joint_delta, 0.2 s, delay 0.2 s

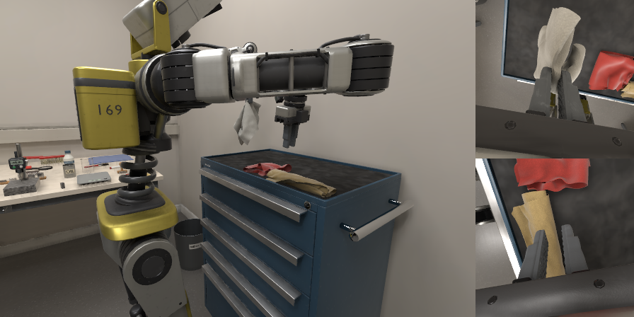R joints 94 42 -85 108 -85 85 -26, 432 -115 516, 8 18 -98, 99 4 9, 18. L joints 120 32 -102 66 -68 104 -143, 519 221 668, 0 0 -100, 4 -100 0, 10. Torso joints 483. Base. Camera -117 -626 614, 55 81 -20, 83 -56 0

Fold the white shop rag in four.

R500500500501500500500500 L476492499479428402476497 B500500500
